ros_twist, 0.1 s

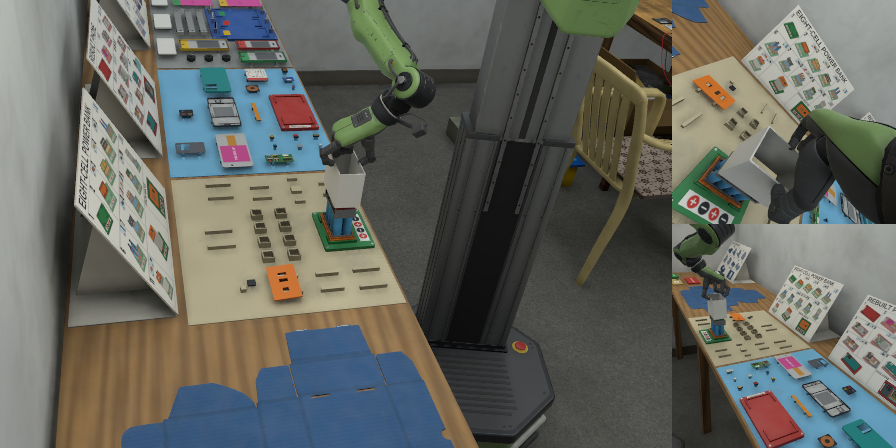R 163 -426 173, -24 -7 -97, 25 -97 1, 33, tips 15 14 112, 15 78 110, 6 44 63, -10 43 56. Base. Camera 1404 -508 922, -81 5 -59, -1 99 10

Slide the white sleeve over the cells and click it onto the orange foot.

twist: {linear: {x: 0.004, y: -0.004, z: -0.033}, angular: {x: 0.07, y: 0.00, z: 0.06}}
gripper: {position: 0.017}
thumb: {thumb_x: 0.000, thumb_y: 0.000, thumb_z: 0.000}
index: {index_x: 0.000, index_y: 0.000, index_z: 0.000}
middle: {middle_x: 0.000, middle_y: 0.000, middle_z: 0.000}
ring: {ring_x: 0.000, ring_y: 0.000, ring_z: 0.000}
cmd_vel: {linear: {x: 0.000, y: 0.000}, angular: {z: 0.00}}
